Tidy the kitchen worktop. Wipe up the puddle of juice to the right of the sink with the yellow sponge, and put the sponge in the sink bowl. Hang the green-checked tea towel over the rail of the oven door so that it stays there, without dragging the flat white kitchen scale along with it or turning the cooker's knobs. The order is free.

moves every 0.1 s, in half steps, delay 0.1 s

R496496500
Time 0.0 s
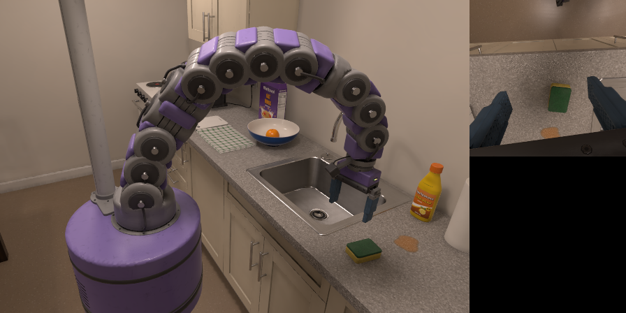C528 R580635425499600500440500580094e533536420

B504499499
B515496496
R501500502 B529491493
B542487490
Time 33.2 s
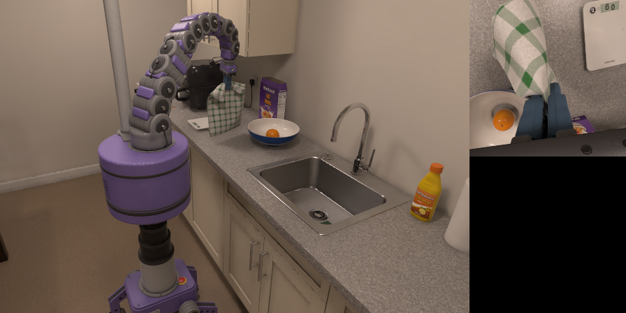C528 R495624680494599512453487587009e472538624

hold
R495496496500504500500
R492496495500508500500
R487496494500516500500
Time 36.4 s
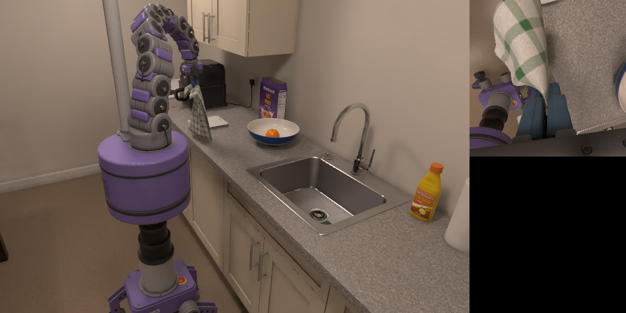C528 R456624670514599506591485540008e423533619

hold
hold
B500501500
B500504500
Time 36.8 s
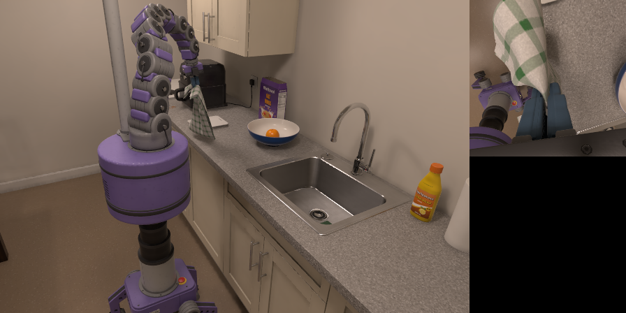C528 R456624670513599506590485540008e423533619

B499508500
R497498499500502500500 B499512500
B499516500
B498521500
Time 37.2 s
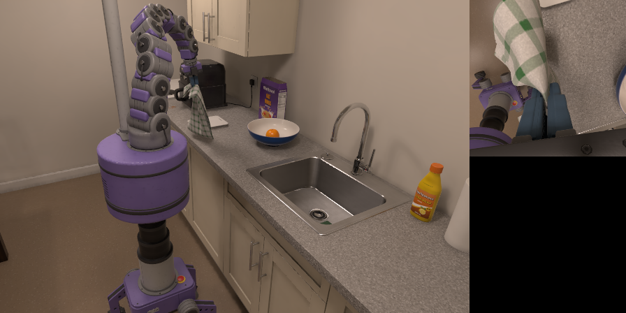C528 R454624671513599506591485540008e421534622

B497525500
B497529500
B497533500
B497536500
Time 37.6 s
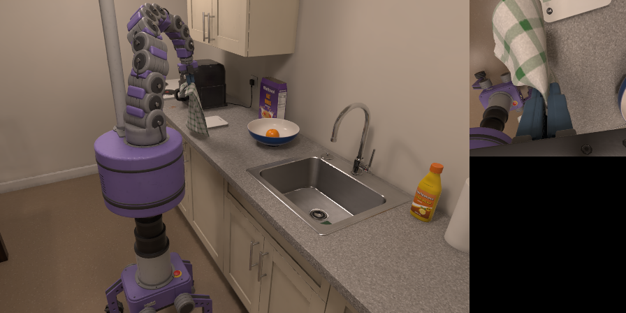C528 R447624682513599506591485539008e415534631

B497540500
B496543500
B495547500
B495551500
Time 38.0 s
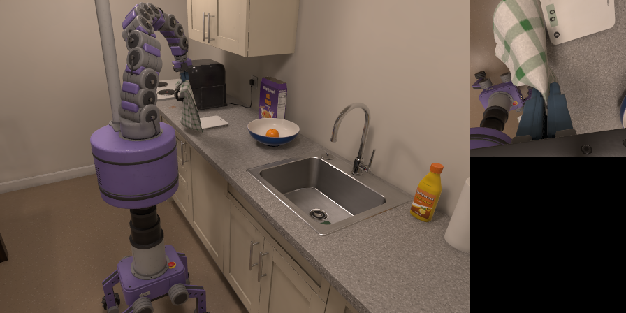C528 R438624697513599506591486539008e406534645

B495554500
B495556500
B495559500
B495562500
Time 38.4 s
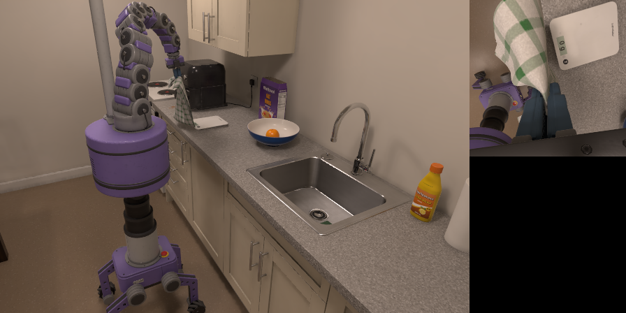C528 R424624717513599506591486539008e393534664

B494564500
B494567500
B494569500
B494570500
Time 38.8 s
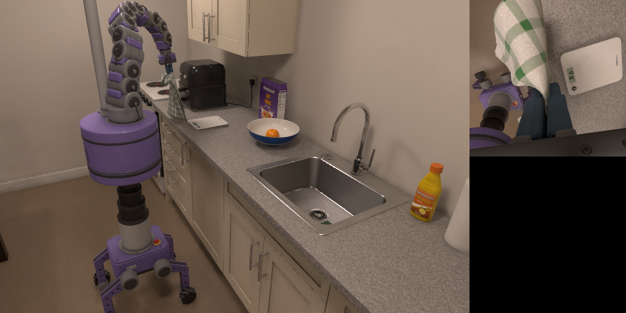C528 R409624741513599506591485539008e378534688

B493571500
B493572500
B493574500
B493575500
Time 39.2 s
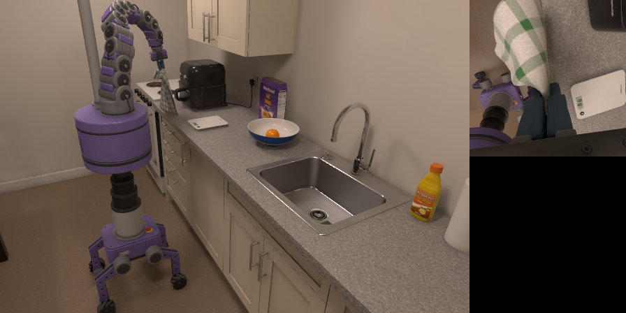C528 R394624764513599506591485539008e361534714

B493575500
B493576500
B493575500
B493575500
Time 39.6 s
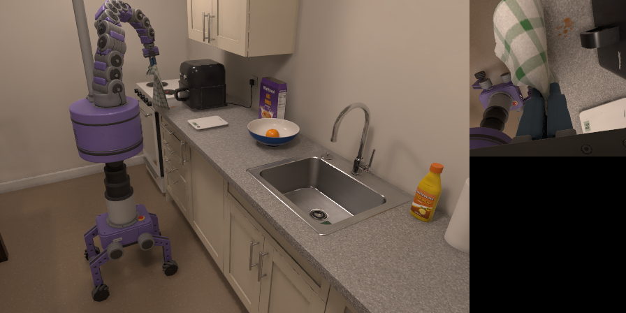C528 R373624795513599505591486539008e343534742

B494575500
B494574500
B493573500
B493572500
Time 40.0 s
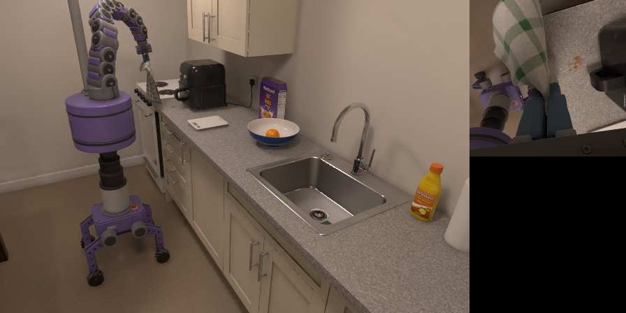C528 R356624823513599506591486539008e325533769

B494571500
B494569500
B494566500
B494565500
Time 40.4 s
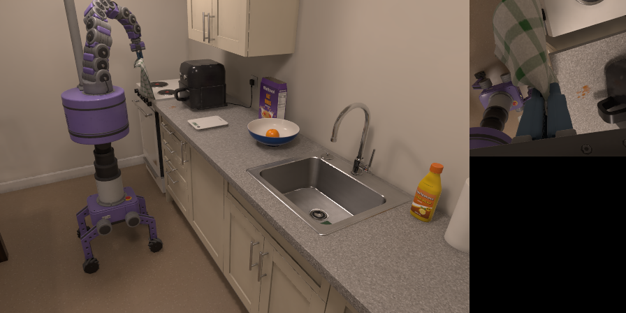C528 R339624849513599505591486539008e308533795

B494562500
B494560500
B495557500
B495554500
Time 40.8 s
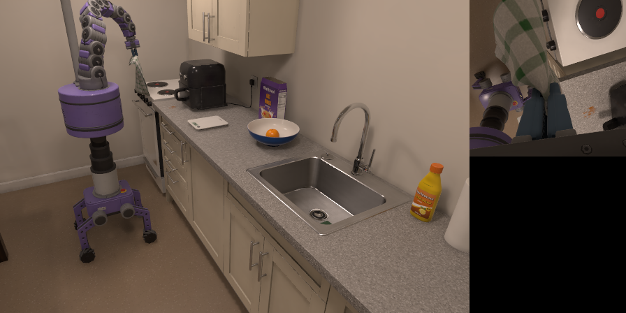C528 R324624871513599506591486539008e293533817

B495551500
B496547500
B496544500
B496541500
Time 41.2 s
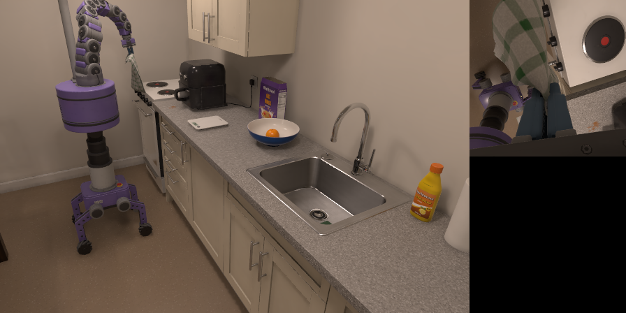C528 R312624889513599506591485539008e281533836

B497537500
B497534500
B497530500
B498526500
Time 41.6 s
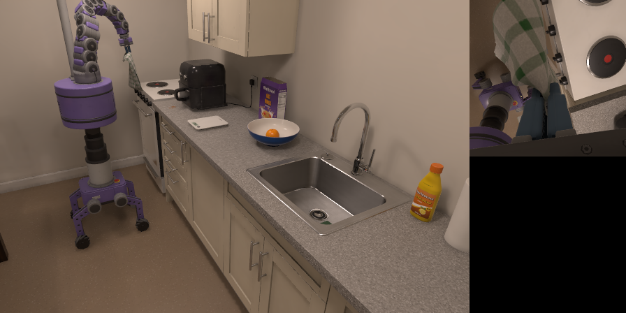C528 R303624902513599505591486539008e272533850

B498521500
B498516500
B499512500
B500509500
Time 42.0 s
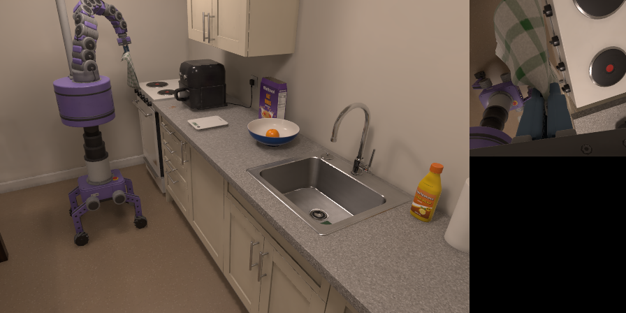C528 R298624910513599505591486539008e266533858

hold
hold
hold
hold
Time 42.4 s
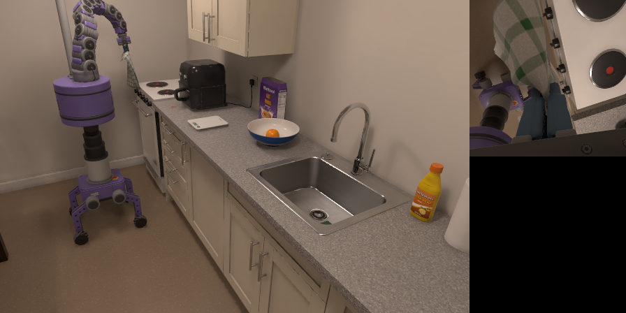C528 R298624911513599506591486539008e265533860

hold
hold
hold
hold
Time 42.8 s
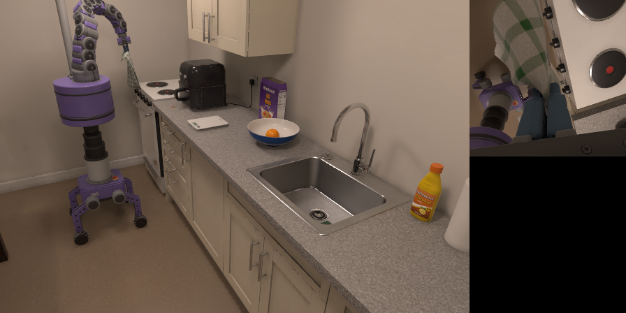C528 R298624911513599506591486539008e265533860

hold
hold
hold
hold
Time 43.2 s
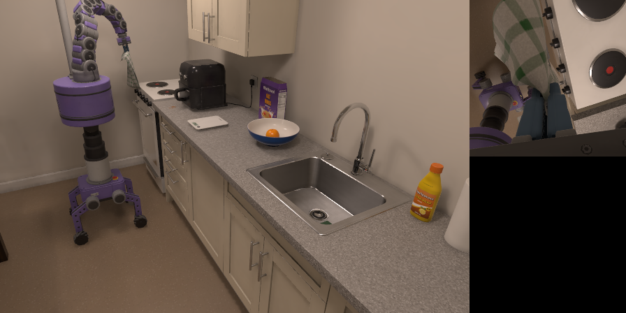C528 R298624911513599506591486539008e265533860

R497508499
R494522506500502500500
R492544513
R490562521503504501500
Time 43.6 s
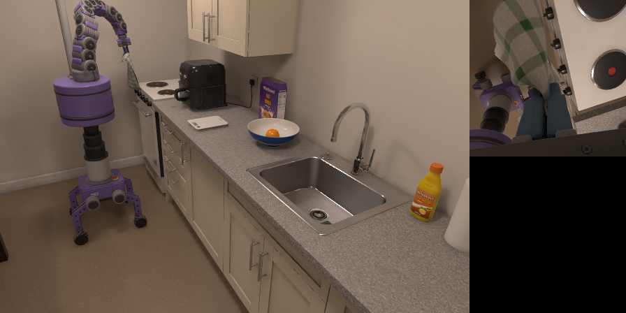C528 R297628912513599505591486539008e265535862

R487578528503504501500
R485588529501504502500
R492582532503504501500
R503566531503504501500
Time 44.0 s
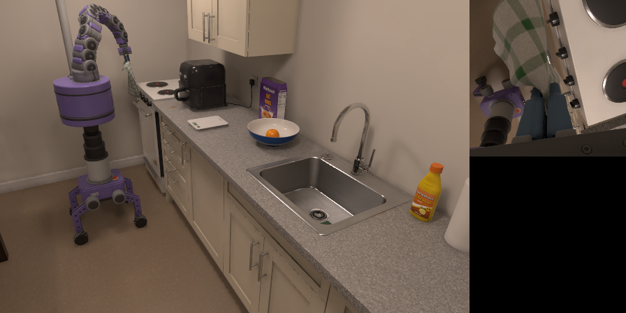C528 R295644918513599504592486537008e267547870

R519548526
R534528526503502501500
R544514524
R549506521
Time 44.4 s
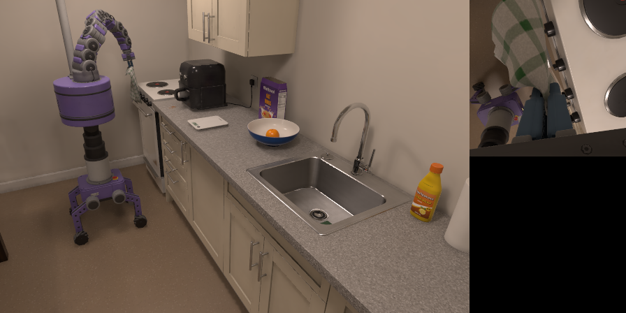C528 R300656926513599504593486535008e274557877

R544506519
R536514515
R527522504
R515528497
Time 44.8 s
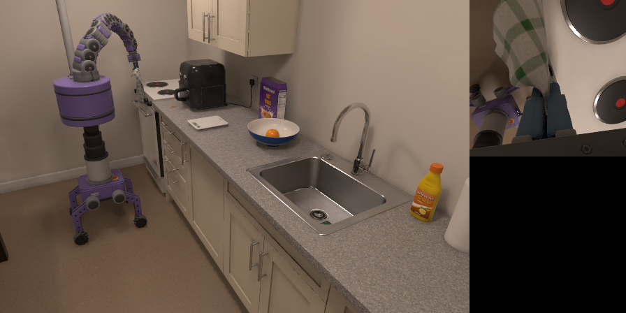C528 R309659930513599504593486535008e285562880

R510534486
R510536479
R512534471
R516534466
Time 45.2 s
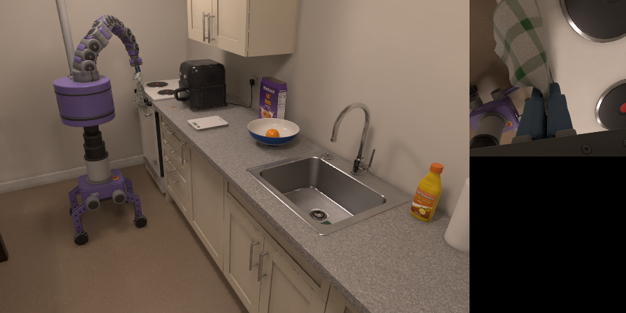C528 R312668927513599505593486535008e288566880

R517532463
R517532463
R515530464
R512522471
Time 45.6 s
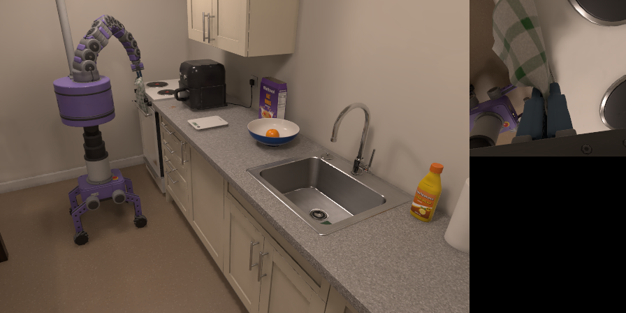C528 R315675921513599505593486535008e289569880

R507516478
R505508485
R502502492
hold
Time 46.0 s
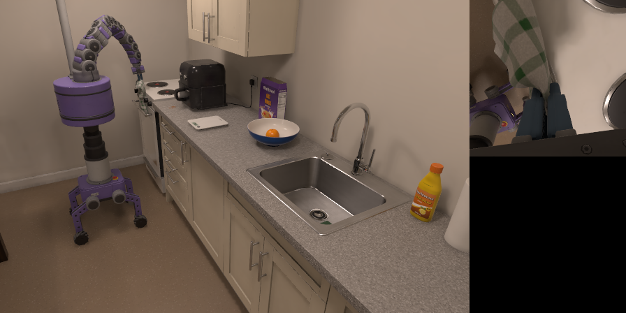C528 R317680917513599505593486535008e289571879

hold
hold
hold
hold
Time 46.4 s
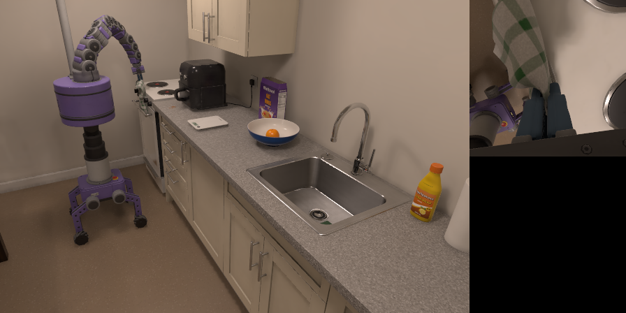C528 R317680916513599505593486535008e289571879

hold
hold
hold
hold
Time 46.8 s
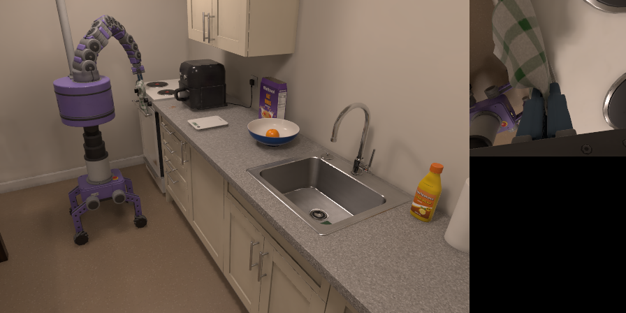C528 R317680917513599505593486535008e289571879

hold
hold
hold
hold
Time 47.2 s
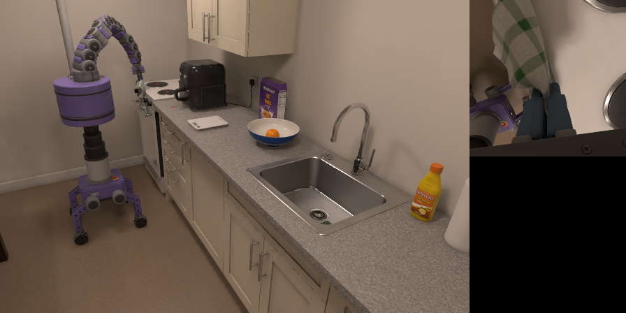C528 R317680917513599505593486535008e289571879

hold
hold
hold
hold
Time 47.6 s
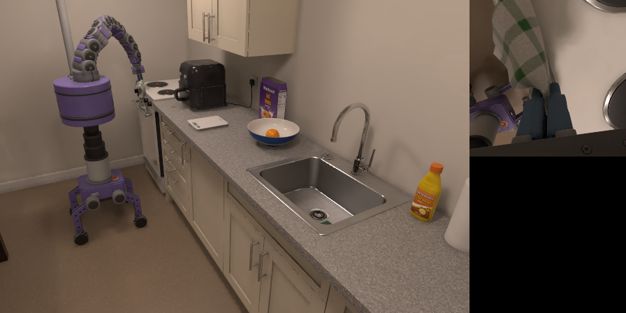C528 R317680917513599505593486535008e289571879

hold
hold
hold
R497502495
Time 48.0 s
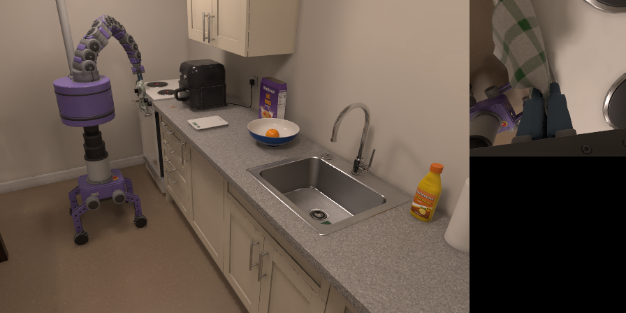C528 R317680917513599505593486535008e289571879

R496510493
R493522493
R487532492
R482542490
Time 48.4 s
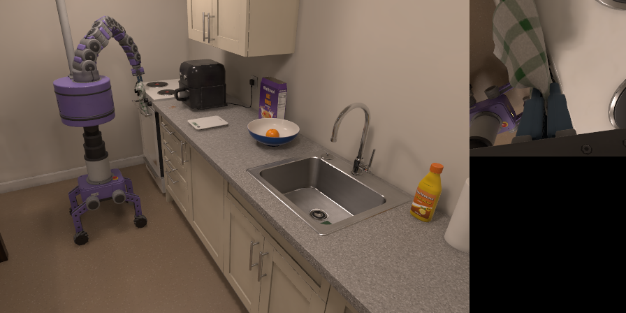C528 R316683916513599504593486535008e289574880

R477550486
R475554483
R472552482501500502500
R471550481500498504500
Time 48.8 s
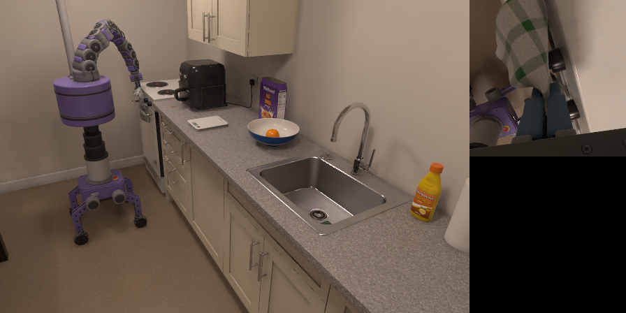C528 R311696913513599504593486535008e287582881

R469548477499496506500
R466548477497492507500
R461548477497488509500
R461548477496488512500
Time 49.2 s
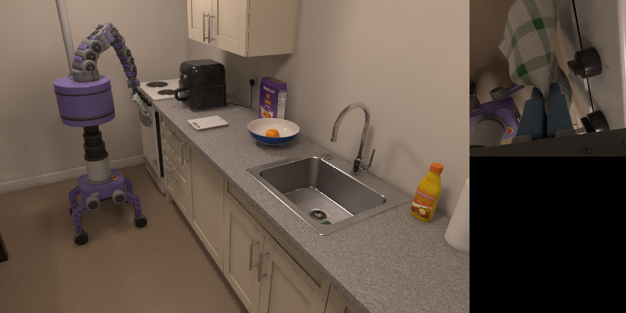C528 R304707909508600503591491540008e286590883

R464546478495490510500
R467548479497492509500
R470550479497494507500
R475550483
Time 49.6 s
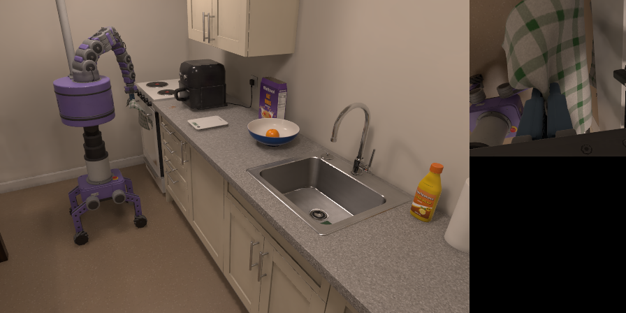C528 R297719905501600500589499546008e287599884

R480548487501498502500
R486548490
R494544494
R497540495
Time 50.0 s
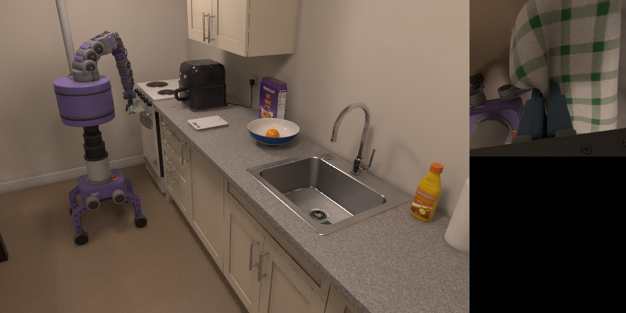C528 R293729904500600500588500548008e288609885

R498534497
R502520499
R502510499
R499504498
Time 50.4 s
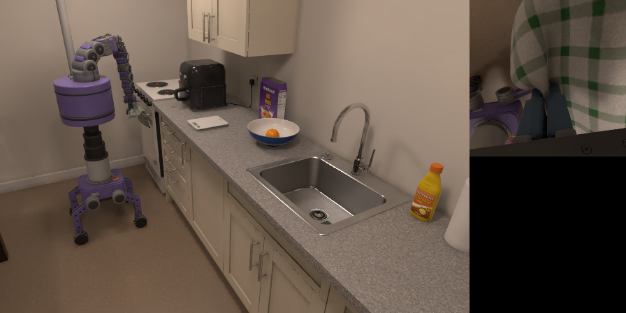C528 R293738903500600500588500548008e291616887

hold
R499496498
hold
hold
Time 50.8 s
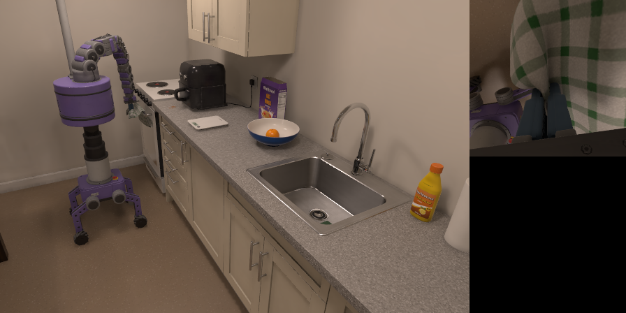C528 R293738904500600500588499548008e291617887

hold
hold
hold
hold
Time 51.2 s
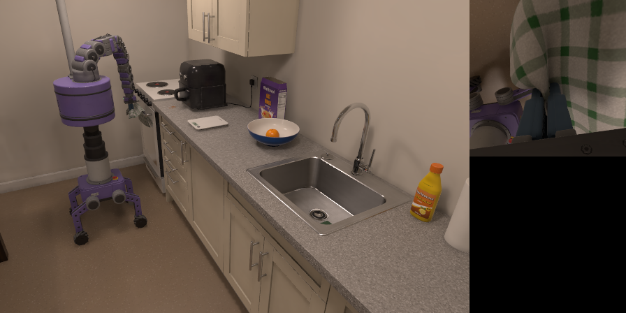C528 R293738903500600500588500548008e291617887

hold
R498496497500500500537
hold
hold
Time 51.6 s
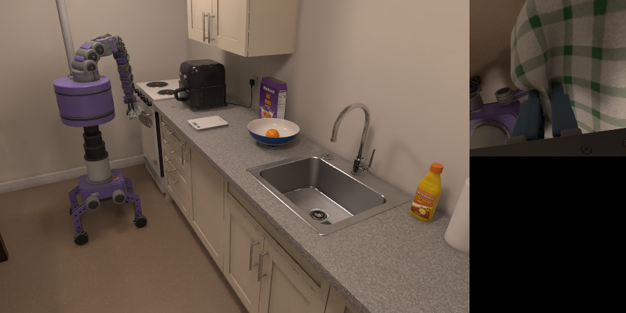C528 R293738903500600500588499548015e291617887

hold
R501496497
hold
hold
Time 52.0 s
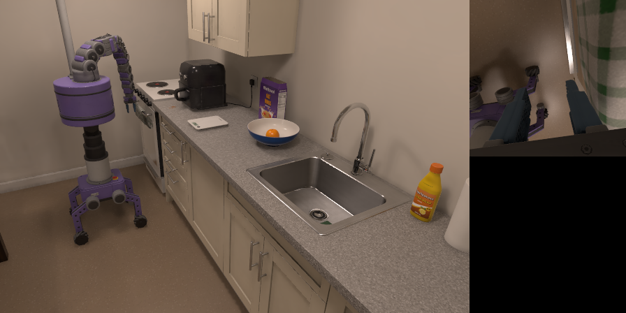C528 R293738903500600500588500548045e291617887

R495490496
R491480494
R483464489
R477450486e467462479
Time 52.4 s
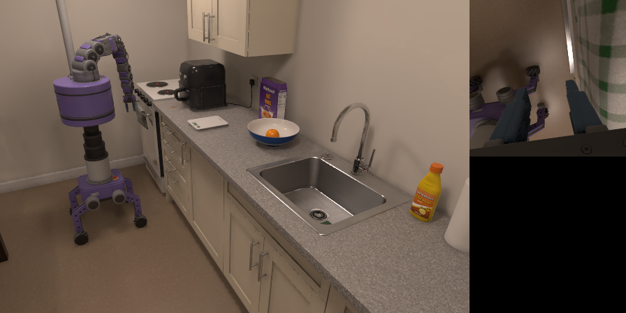C528 R293737903500600500588500548045e290615887

R471436481e449450473
R466428474e432438487
R466416477e427428502
R465410480e432422501
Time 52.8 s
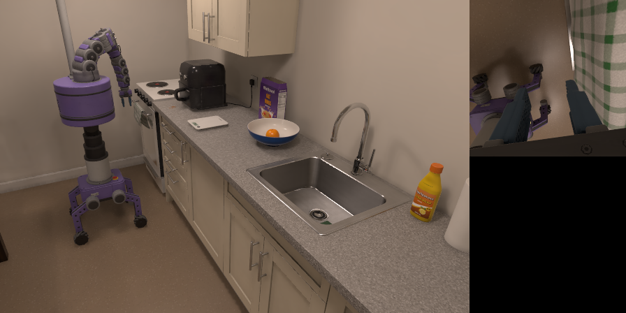C528 R286722900501600501588499548045e278604882

R471408478e438420493
R479406483
R483416485
R490428488
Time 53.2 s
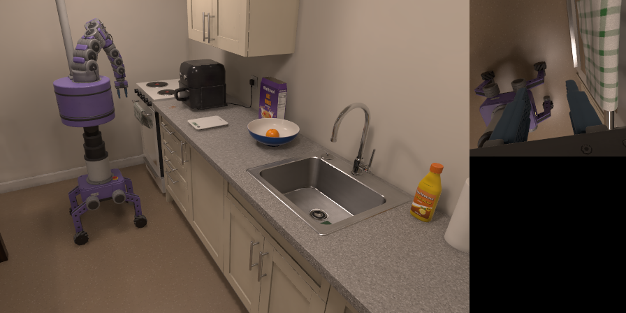C528 R281703898501600502588499548045e265587880

R493446493
R496464493
R497482495
R498492497
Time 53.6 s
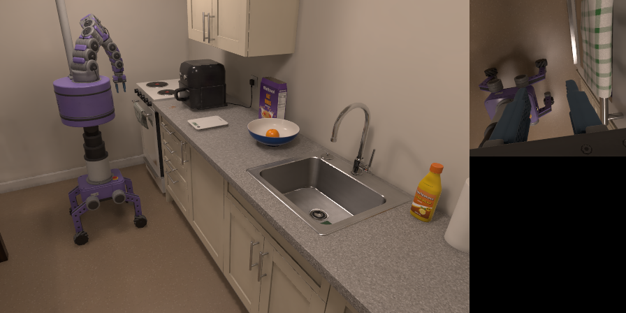C528 R280693896501600501588499548045e261577877

hold
hold
hold
hold
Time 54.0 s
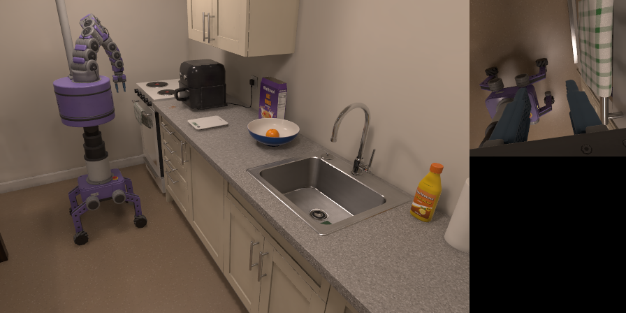C528 R280693896500600500588499548045e260577876

hold
hold
hold
hold
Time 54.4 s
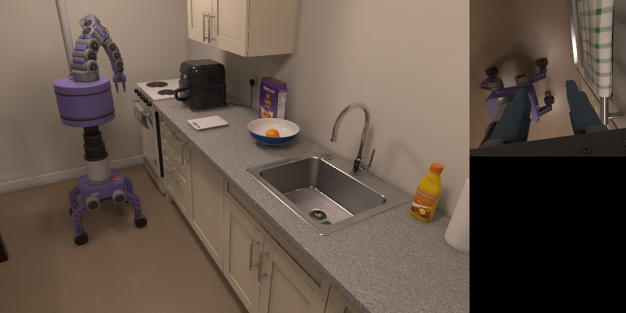C528 R280693896500600500588500548045e260577876

hold
hold
hold
hold
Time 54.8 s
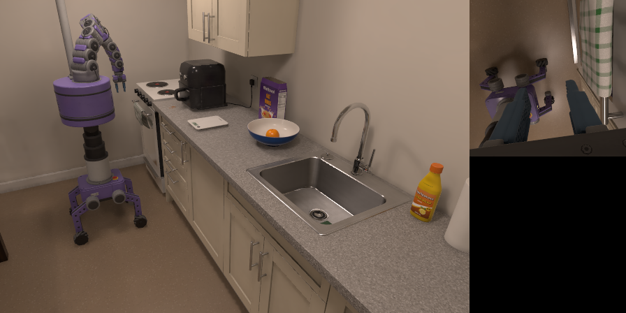C528 R280693896500600500588499548045e260577876

hold
hold
hold
hold
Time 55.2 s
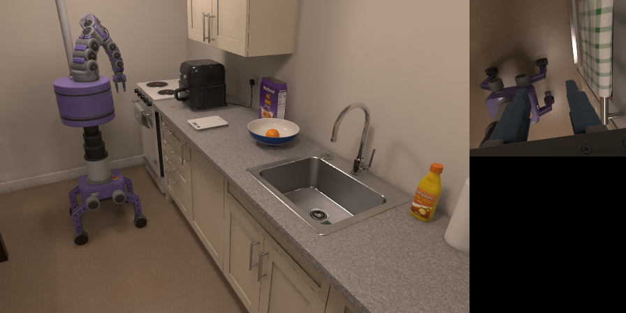C528 R280693896500600500588500548045e260577876

hold
hold
hold
hold
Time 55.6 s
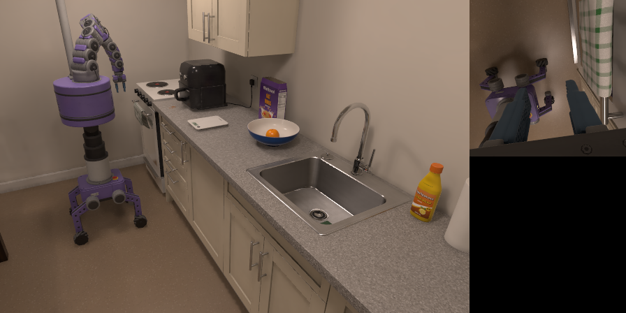C528 R280693896500600500588499548045e260577876

hold
hold
hold
hold
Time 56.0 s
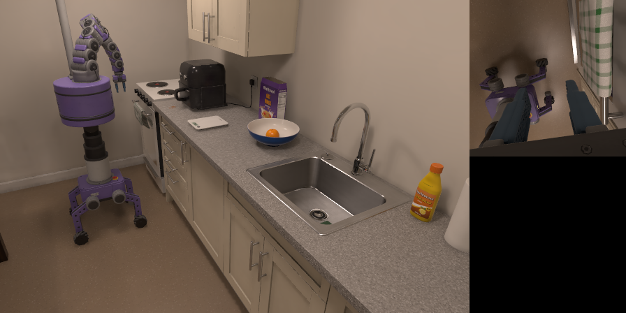C528 R280693896500600500588500548045e260577876

hold
hold
hold
hold
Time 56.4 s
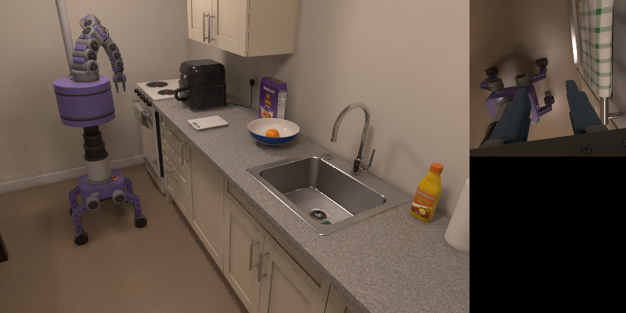C528 R280693896500600500588500548045e260577876

done
